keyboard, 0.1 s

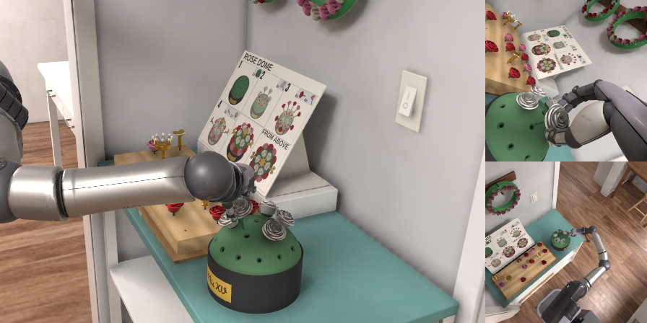R 5 448 874, 17 91 37, 27 -41 87, 35, tips 13 12 105, 20 59 106, 5 61 106, -8 37 46. Base. Camera 1503, 1 39 92, 100 -3 0

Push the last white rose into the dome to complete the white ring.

> x15
